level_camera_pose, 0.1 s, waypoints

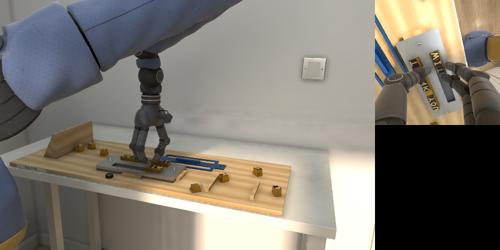R -115 376 996, -2 100 -5, -69 -5 -73, 25, tips 0 -26 176, 15 26 178, -15 18 177. Base. Camera 447, 0 26 97, 100 -1 0
R471594499498600495431495427025t500500500i500500500m500500500 B500500500

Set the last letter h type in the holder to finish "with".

R494593493498600493432494427031t500498500i500502500m500507500
